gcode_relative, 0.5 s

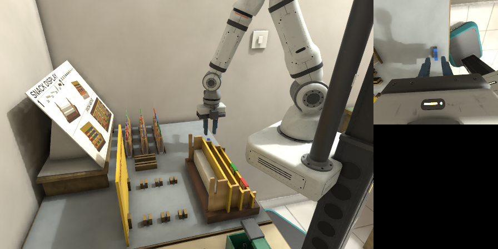R 331 220 66, 0 0 -100, -41 -91 0, 27. Base. Camera -288 836 537, 70 -55 -45, -62 -79 0

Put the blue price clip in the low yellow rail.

G91 G1 X0.1 Y-0.1 Z-19.8 A0.0 B0.0 C-0.5 S27.1
